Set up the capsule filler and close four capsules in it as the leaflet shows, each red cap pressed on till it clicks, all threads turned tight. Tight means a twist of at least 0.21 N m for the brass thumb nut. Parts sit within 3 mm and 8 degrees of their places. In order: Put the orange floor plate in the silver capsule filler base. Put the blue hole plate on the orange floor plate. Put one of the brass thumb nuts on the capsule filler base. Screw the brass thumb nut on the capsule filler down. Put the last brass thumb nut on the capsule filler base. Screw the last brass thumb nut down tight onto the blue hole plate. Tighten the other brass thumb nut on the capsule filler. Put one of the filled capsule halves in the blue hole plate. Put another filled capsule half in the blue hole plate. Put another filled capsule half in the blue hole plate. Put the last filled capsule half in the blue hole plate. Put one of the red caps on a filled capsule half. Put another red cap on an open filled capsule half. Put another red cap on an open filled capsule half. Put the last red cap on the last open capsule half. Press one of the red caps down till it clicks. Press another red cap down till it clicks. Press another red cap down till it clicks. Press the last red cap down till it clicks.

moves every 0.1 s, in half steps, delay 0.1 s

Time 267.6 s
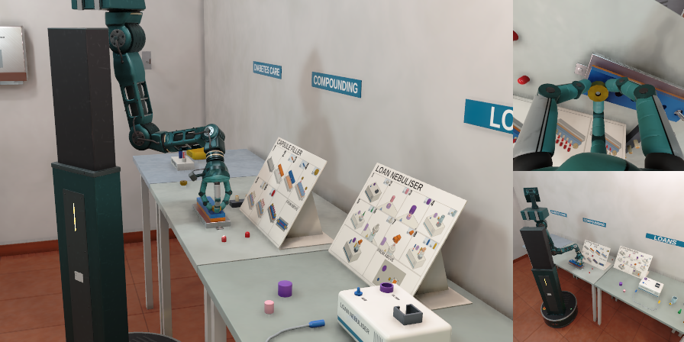C513 R465644736500600500486500599025t500479651i518510651m482510651e400591776

Ri482493491m518491490
R501500502501504502500t500507497i491497496m509496496
R501500502501506502500t500499500i500500501m500500501
R501500502500508500500i501500500m499500500
R501500502500508500500t500499500i501501500m499501500
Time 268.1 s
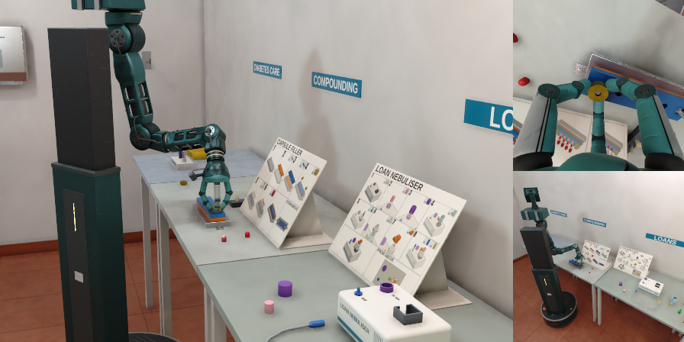C513 R465644736500600500489500599028t500477652i519511652m481511652e401590776

R501500502500506500500t500499499i501501499m498501499
R501496504t500497500i502501500m497502500
R499496511t500490500i509505500m491505500
R497498521t500483501i513508501m487508501
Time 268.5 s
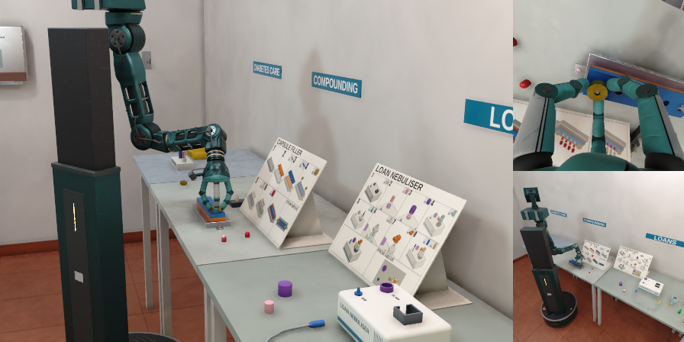C513 R465643736500600500492500600033t500474652i521512652m479512651e401590776

R487498528t500476500i517510501m484509501
R471500531t500480500i517510501m483510501
R462500535i514508500m485508500
R464500543t500496500
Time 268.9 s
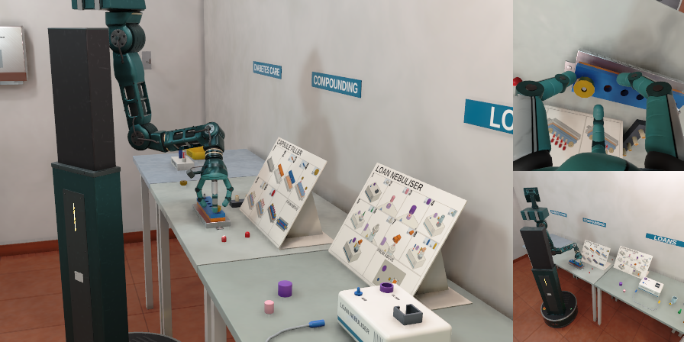C513 R461643742500600500492500600078t500448652i540523653m461523653e395591778

R481500546
R506500544
R525500531
R537502513
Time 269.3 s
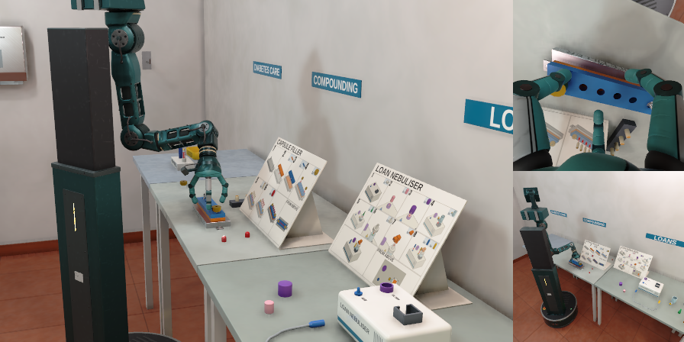C513 R459643752500600499492501600089t500447652i545526653m454526652e393591780

R546500502
R550500495
R543500484t500493501
R534502472t500492501
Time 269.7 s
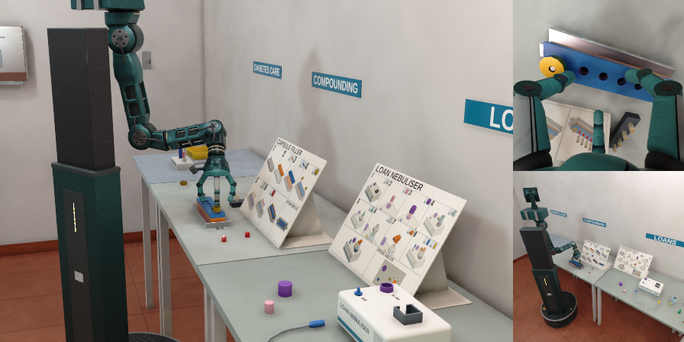C513 R467643753500600500492500600086t500452652i546526653m454526652e402590779

R515500465t500491501
R496500464t500497500
R479500475t500501500
R466500488
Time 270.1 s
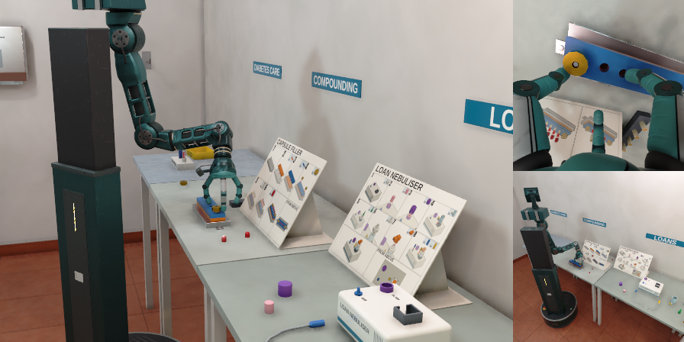C513 R469643746500600500492500600091t500444653i546526653m454527652e403590777

R460500498t500502500
R457500503t500504499
R460500513t500506499
R466500526t500507499
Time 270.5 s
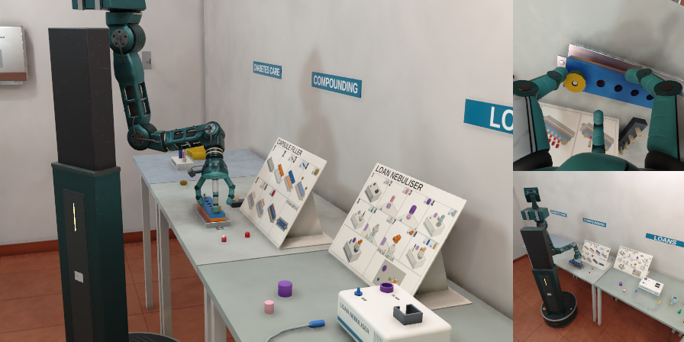C513 R462643745500600500492500600092t500442652i546526653m454527652e395591779

R483500536t500507500
R503500534
R521502525t500499500
R536502511t500498500
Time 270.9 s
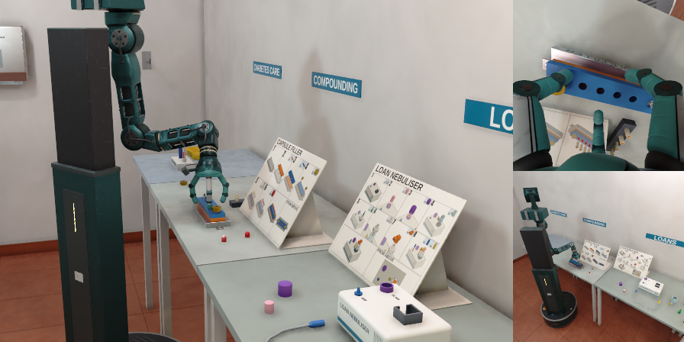C513 R459643752500600500492500600088t500449652i546526653m454527652e394591780

R542500501t500497500
R547500496t500494501
R541500485t500491501
R534500472t500491501
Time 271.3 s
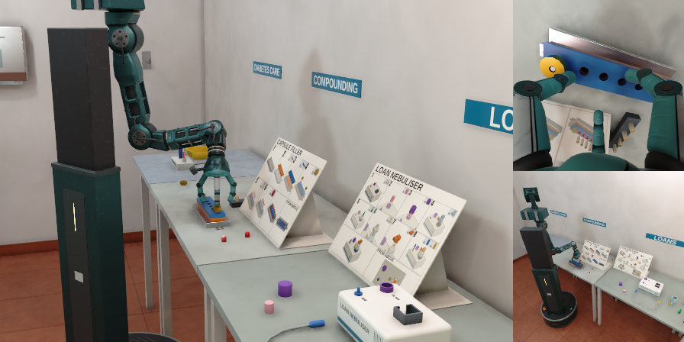C513 R467643753500600500492500600086t500452652i546526653m454527652e402590779

R517500464t500491501
R496500464t500494500
R479500475t500501500
R464498489
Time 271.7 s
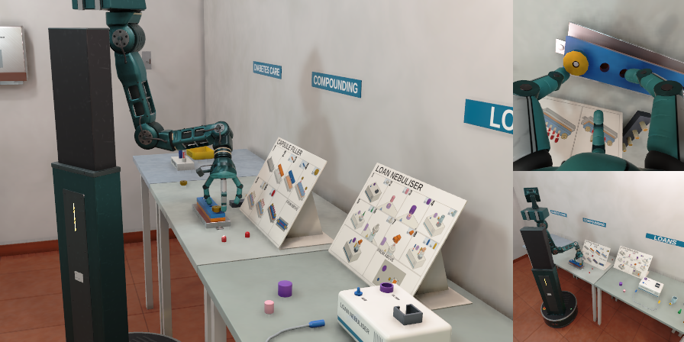C513 R469643746500600500492500600092t500443653i546526653m454527652e403590777

R460500498t500503500
R459502503t500504500
R462500514t500506499
R466500526t500507499
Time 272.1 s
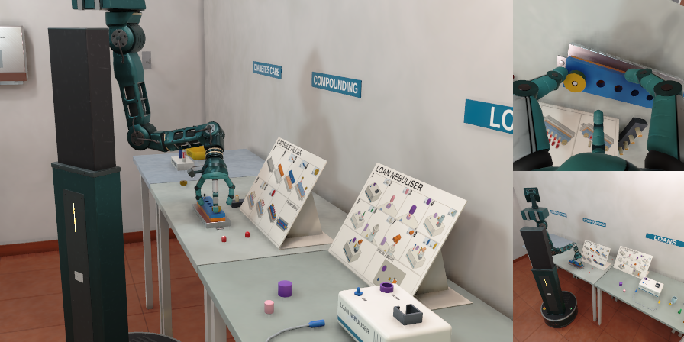C513 R462643745500600500492500600093t500442653i546526653m454527652e395591779

R482500534t500508499
R501500535t500505500
R521502525t500500501
R536502511t500498501
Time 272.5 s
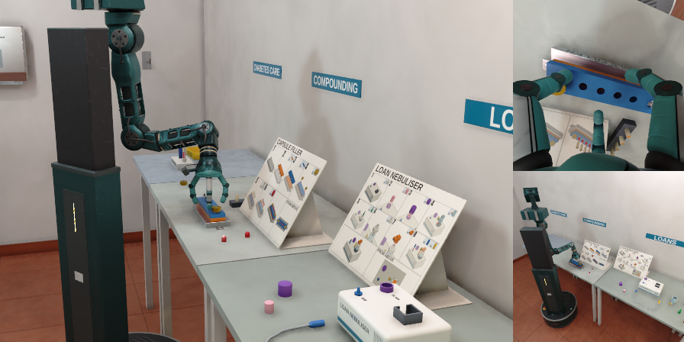C513 R459643752500600500492500600087t500450652i546526653m454527652e394591780

R542500501t500497500
R547500496t500493500
R541500485t500491500
R534500472t500490500
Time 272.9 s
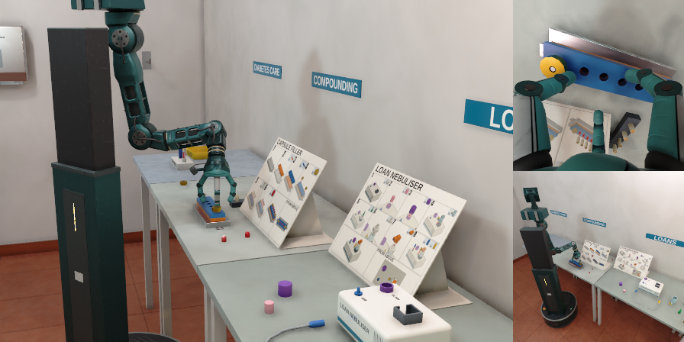C513 R467643753500600500492500600086t500452652i546526653m454527652e402590779

R515500465t500490501
R496500464
R479498475t500501500
R466498488t500504500
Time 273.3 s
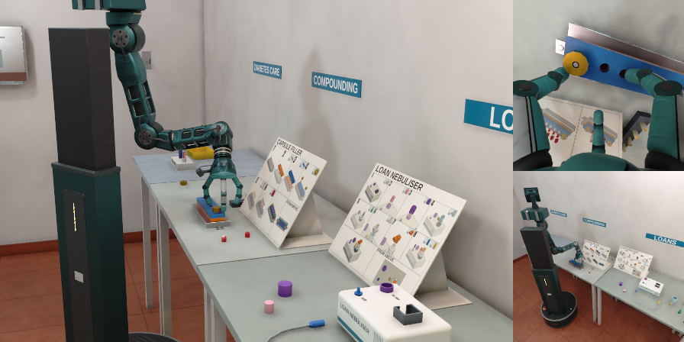C513 R469644746500600500492500600093t500442653i546526653m454527652e403590777

R461500500
R459502503t500504500
R460502513t500507500
R466500526t500508500
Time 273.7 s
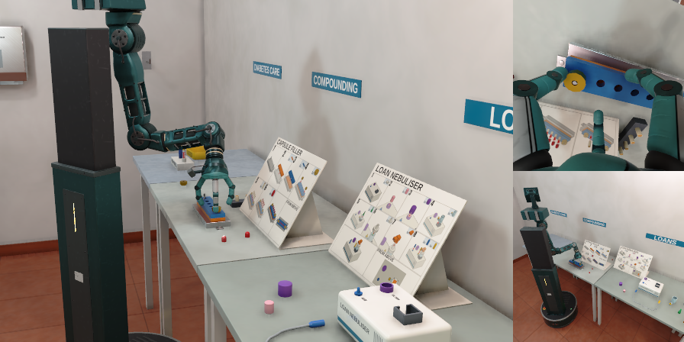C513 R462643745500600500492500600093t500442653i546526653m454527652e395591779

R484500533t500507500
R503500534
R521502525t500499500
R536502511
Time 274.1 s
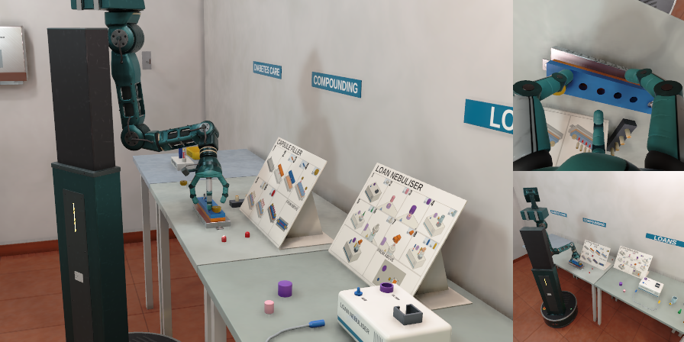C513 R459643752500600500492500600087t500450653i546526653m454527652e394591780

R540500502t500497500
R545498496t500494500
R541500485t500491500
R534500472t500490500
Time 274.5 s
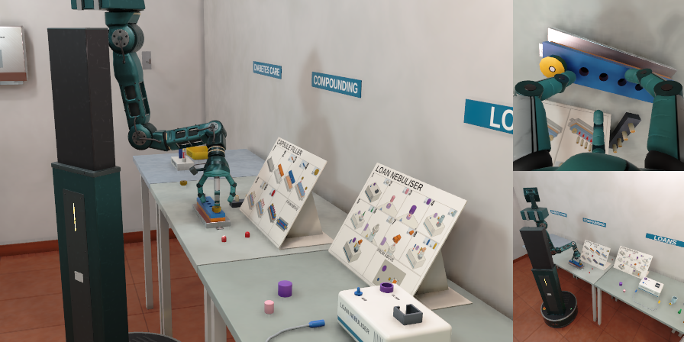C513 R467644753500600500492500600086t500452652i546526653m454527652e402590779

R517500464t500491500
R496500464t500493500
R479500475t500501500
R466498488t500503500
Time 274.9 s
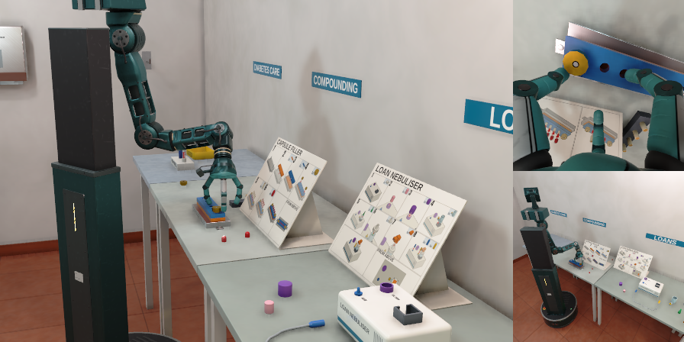C513 R469644746500600500492500600092t500443652i546526653m454527652e403590777

R470500498t500504500
hold
R492500502t500506500
Rt500507500
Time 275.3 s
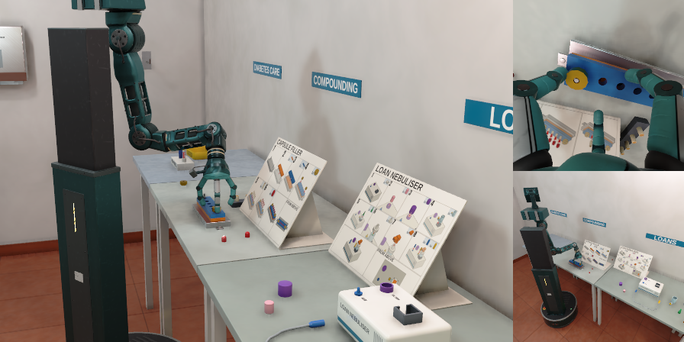C513 R465644745500600500492500600092t500442652i546526653m454527652e399591778

Rt500508500
Rt500508500
R487502506t500509500
R473502507t500509500
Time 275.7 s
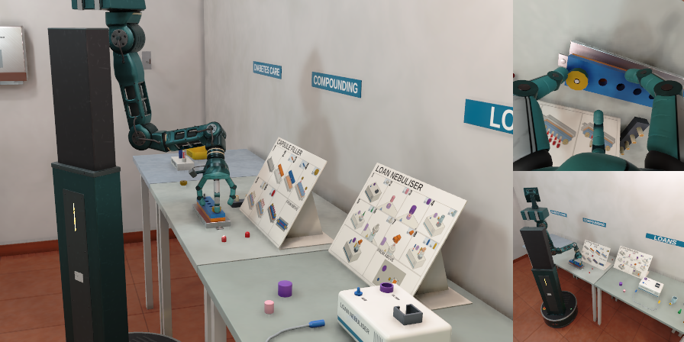C513 R464643744500600500492500600092t500443652i546526653m454527652e398591778

R465500516t500510500
R468500527t500510500
R483500536t500509500
R504500536
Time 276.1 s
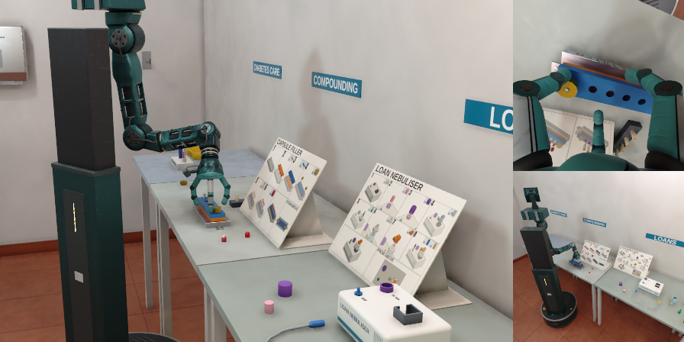C513 R458644748500600500492500600087t500451653i546526653m454527652e392592780

R522500527t500497500
R534500512t500494500
R540500502t500494500
R543500497t500494500
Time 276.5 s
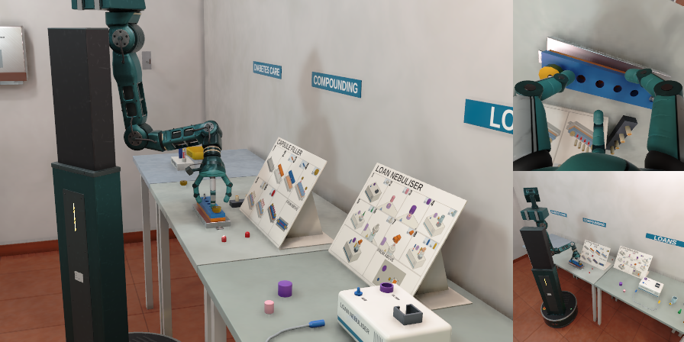C513 R463644753499600500492500600085t500453652i546526653m454527652e398591779

R540500485t500491500
R532500473t500491500
R517500464t500491500
R498500463t500492500
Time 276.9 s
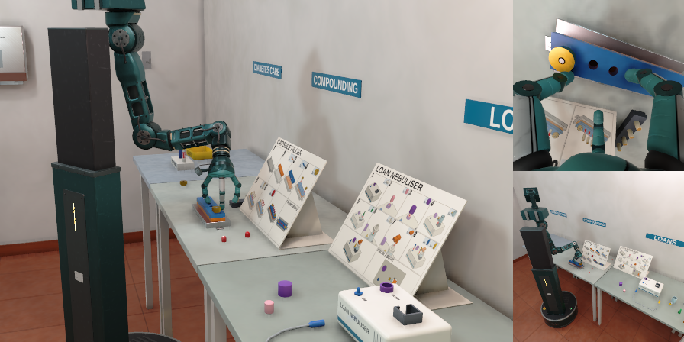C513 R470644749499600500492500600091t500445652i546526653m454527652e404590778

R479500475t500501500
R464498489
R460500498t500504500
R459502503
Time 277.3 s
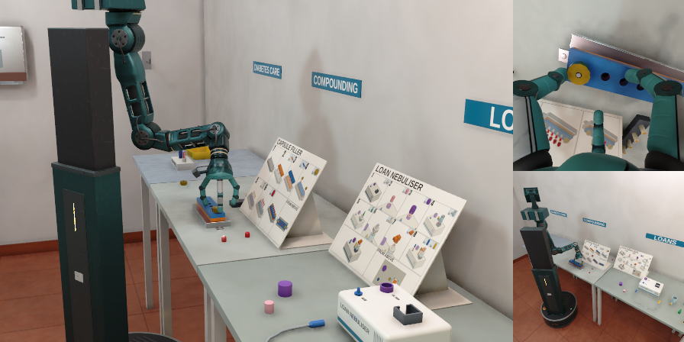C513 R466643745500600500492500600092t500442652i546526653m454527652e399591778

R460500515t500506500
R466500526t500507500
R482500534t500508500
R503500534
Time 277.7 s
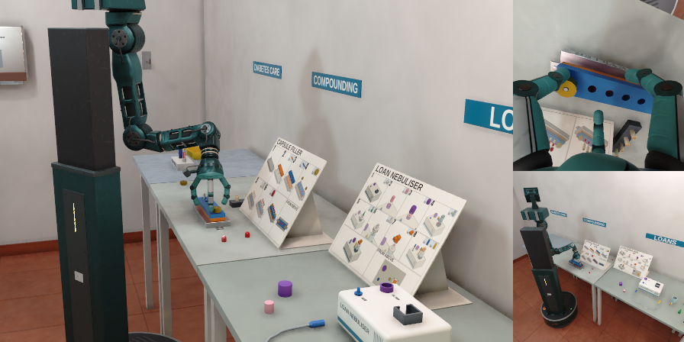C513 R458644748500600500492500600089t500447652i546526653m454527652e392592780

R521500525t500500501
R536500511t500498500
R542500503t500497500
R547500496t500493500
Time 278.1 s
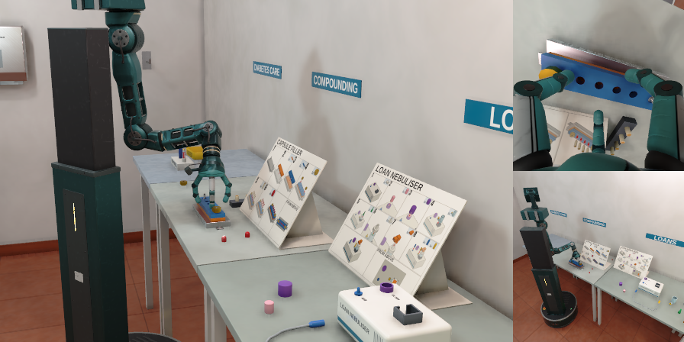C513 R462643753499600500493500600085t500453652i546526653m454527652e398591779

R541500485t500491500
R534502472t500491500
R515500465t500490500
R497500466t500495500
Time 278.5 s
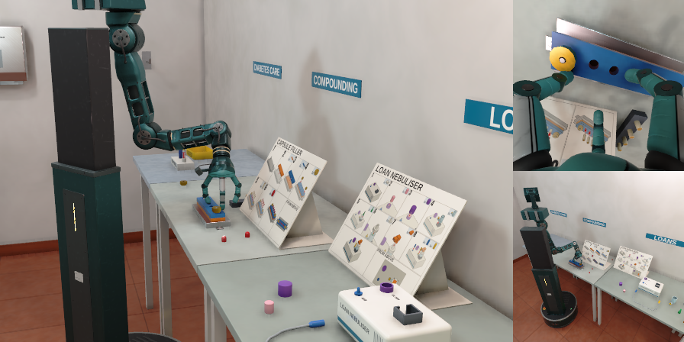C513 R470644750500600500492500600090t500446652i546526653m454527652e404590778

R479498475t500501500
R466498488t500504500
R471492491
R484482486
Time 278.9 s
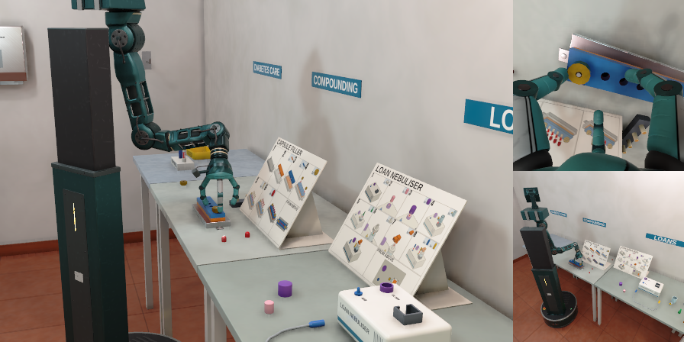C513 R466643745500600500492500600092t500443652i546526653m454527652e400591778

R494480487t500505500
hold
R501498498t500501500
hold
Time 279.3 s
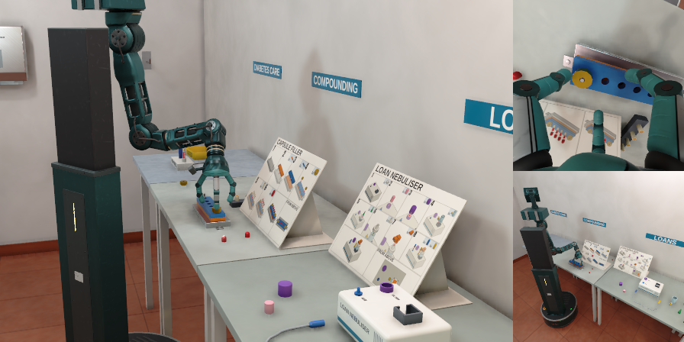C513 R465640743500600500492500600089t500447652i546526653m454527652e400591777

Rt500501500m501500500
R499488504500498500500t500506500i495497500m506497500
R495470512500494500500t500512500i490494500m510494500
R489466528500484500500t500512500i490494500m510494500
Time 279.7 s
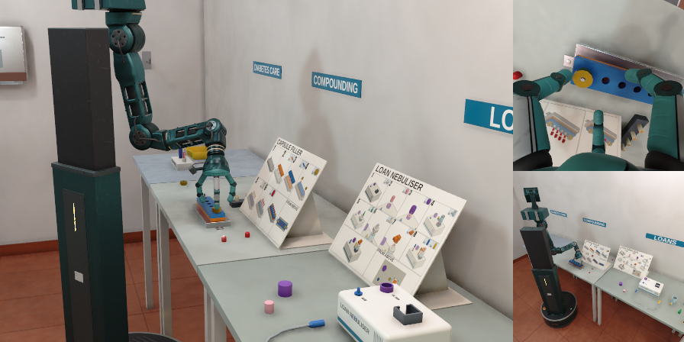C513 R465639743500600500491500600083t500451652i543525653m457525652e400591777

R482474550500474500500t500512500i490494500m510494500
R478486564500466500500t500511500i489494500m510494500
R477494568500462500500t500506499i492495498m508495498
R477498568502462499500t500522492i472484487m527484488
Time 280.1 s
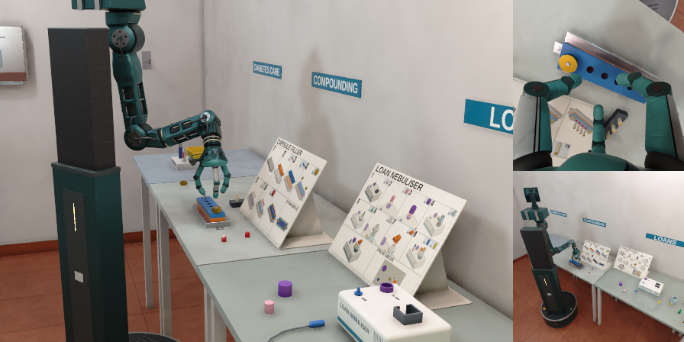C513 R461634754500600499471501596053t500466652i531518653m469518652e391592780

R478500566502462501500t500502500i498499500m502499500
R478500566502464499500t500510497i487493496m512493496
R478500566502464499500t500491504i511507506m489506506
R476500566500462500500
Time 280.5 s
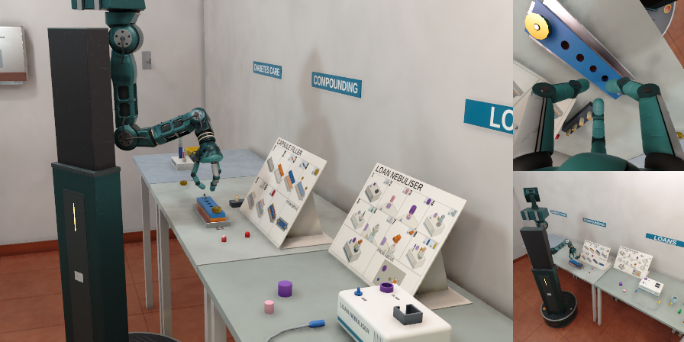C513 R456634769500600500445500584026t500477649i517510649m482510648e381592780

R477500568500462500500t500492503
R477500568502464501500
R478500566502464501500
R478502566502464499500
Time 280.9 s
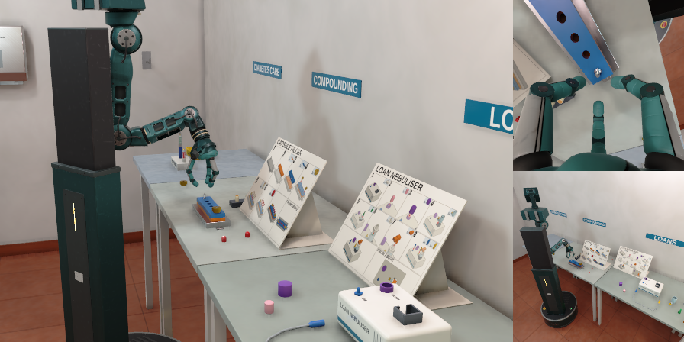C513 R451633783500600500424500565045t500469652i526515653m473515653e375591777

R478500566502462499500
R476500566502462499500
R478500566502464499500
R478500566501464502500
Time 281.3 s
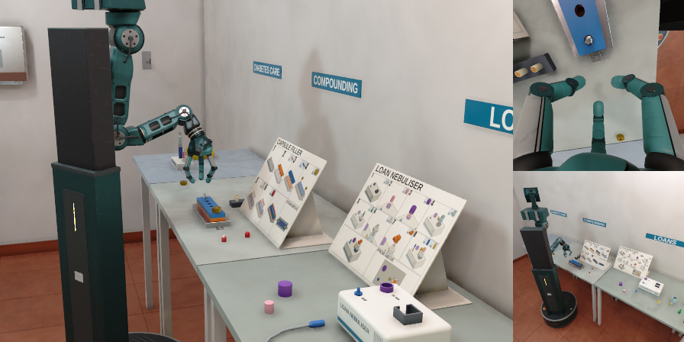C513 R446634798500600500409501542045t500469652i527515653m473516653e374590773

R478500566501462502500
R479500568502462499500
R479500568502464499500
R477500568501464502500
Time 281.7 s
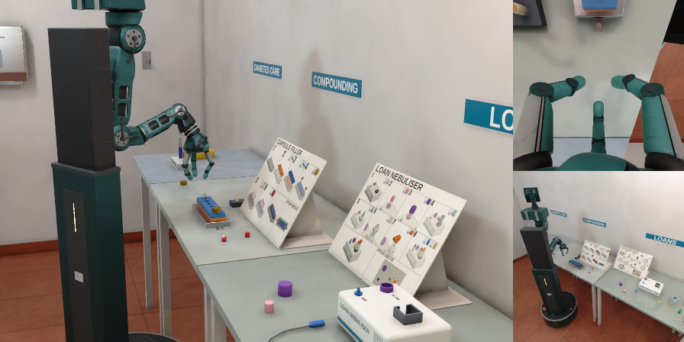C513 R441634812501600500401501515045t500469652i527515653m473516653e377591771

R476500566501464502500
R478500566502464501500
R478500566502462499500
R476500566502462499500
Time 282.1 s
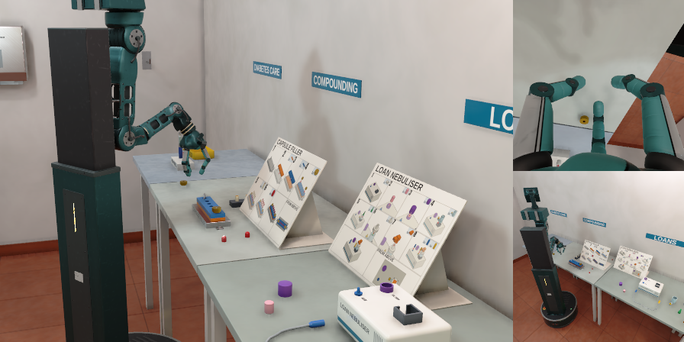C513 R436634828500600500401500484045t500469652i527515653m473516653e382591773

R476500566501464502500
R479498568501464502500
R479500568502462499500
R478502566502462499500
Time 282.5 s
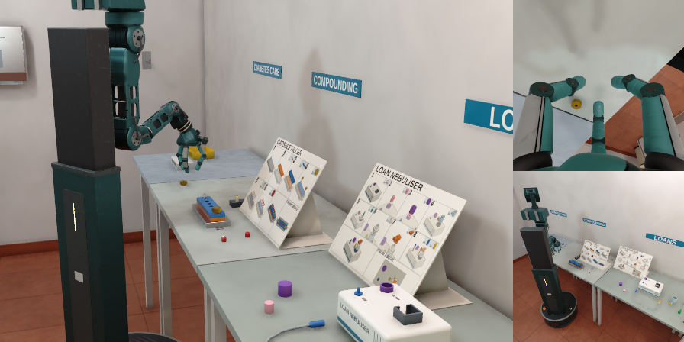C513 R432633841500600499408500461045t500469652i527515653m473516653e386592778

R478502566500464500500
R478504566501464502500
R476508566502462501500
R476520566502462499500
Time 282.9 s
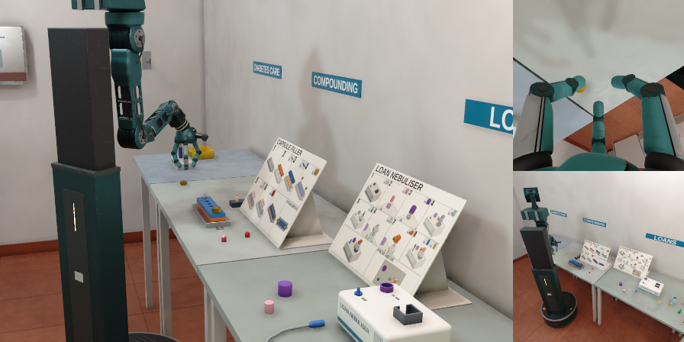C513 R427634855500600499423500437045t500469652i527515653m473516653e389592786

R478536566500464500500
R484544550501474502500
R490546525502486501500
R496534507502494499500
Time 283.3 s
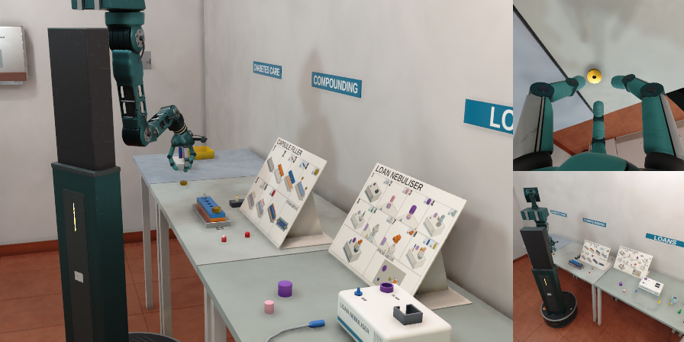C513 R423642868500600499439499421045t500469652i527515653m473516653e391591792

hold
hold
hold
R502504499
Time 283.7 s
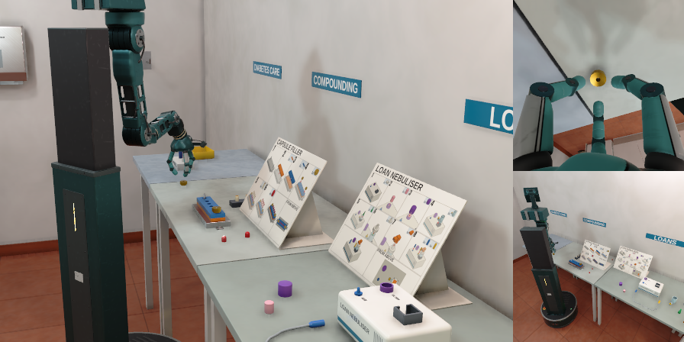C513 R422645868500600500440500420045t500469652i527515653m473516653e391591791

R502516501
R502528501
R501536502
R500538500
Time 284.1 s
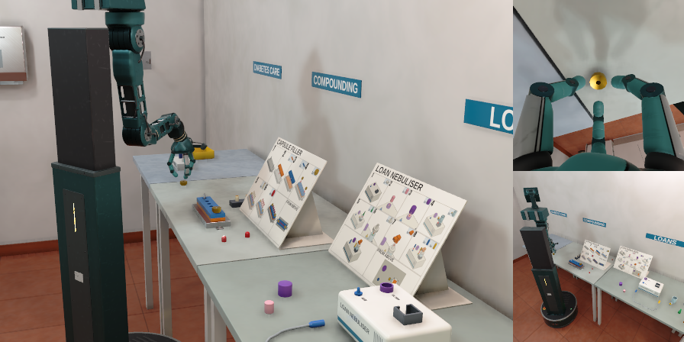C513 R423649868500600500440500420045t500469652i527515653m473516653e391591792

R500532500
R500524500
R500514500
hold
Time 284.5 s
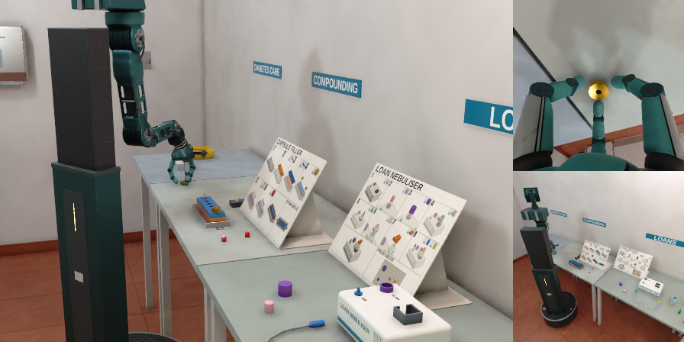C513 R423656868500600500440500420045t500469652i527515653m473515653e391591792

hold
Rt500503500i497498500m503498500
Rt500508500i493496500m508496500
Rt500504500i497499500m503498500
Rt500505498i493496497m507496497
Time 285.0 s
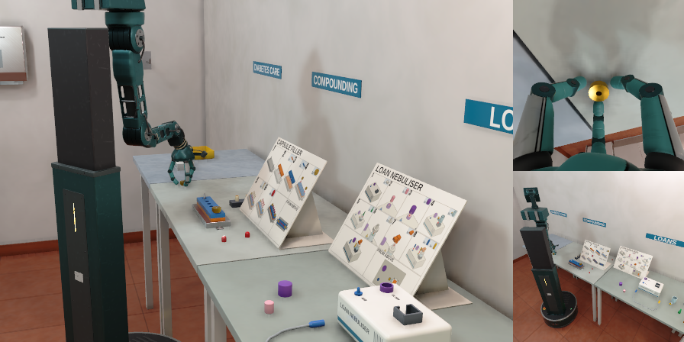C513 R423656868500600500440500420036t500474653i523513653m477513653e391591792

Rt500511496i486492494m514492494
Rt500516494i479488490m520488490
Rt500514494
hold
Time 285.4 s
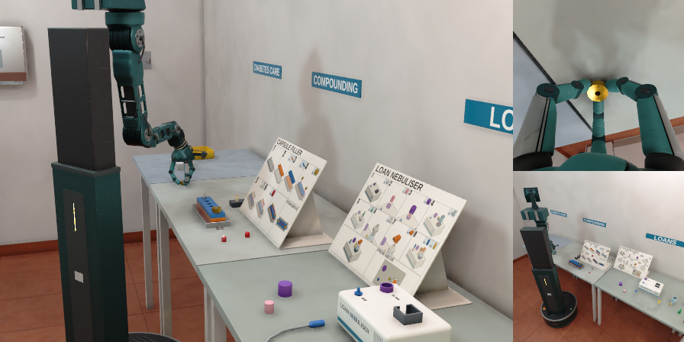C513 R423656868500600500440500420025t500478651i517510650m483510650e391591792

R500496500i484491492
R501482502
R502462499i484491491
R506434484500506500500
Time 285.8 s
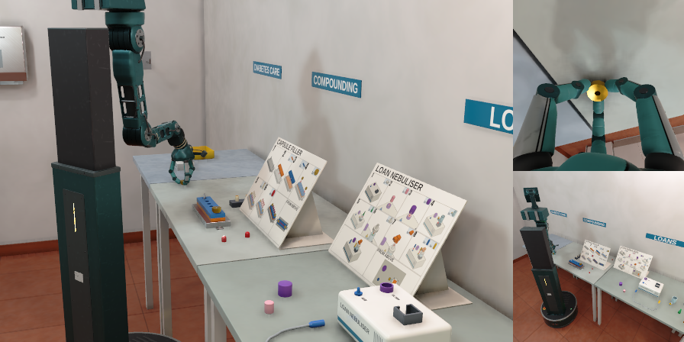C513 R423653868500600500440500420025t500478651i517510651m483510650e391591792

R512416466500516500500
R518426443500526500500
R525446425500534500500
R527468416498538501500
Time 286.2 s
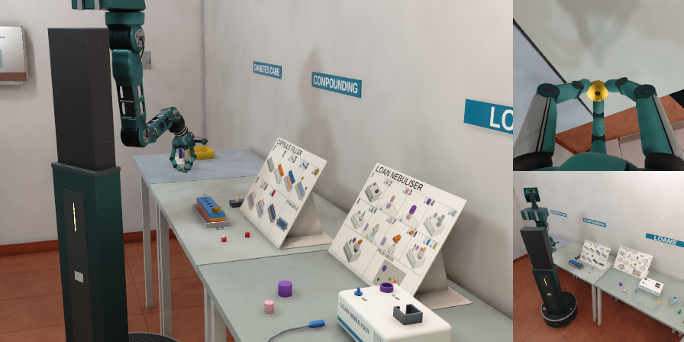C513 R426638859500600501430501429024t500478651i517510651m483510650e389592784

R528480418498538501500
R528488418498538501500
R528494418500536500500
R528496418500536500500
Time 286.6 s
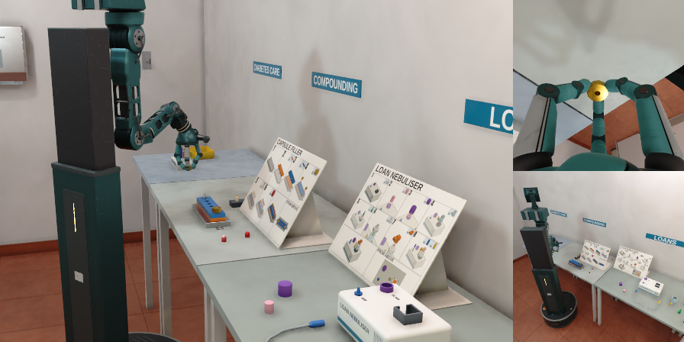C513 R432634841500600500413500452024t500478651i517510651m483510650e384592775

R527498416498538501500
R527500416498538501500
R528500418498536499500
R528500420498536499500
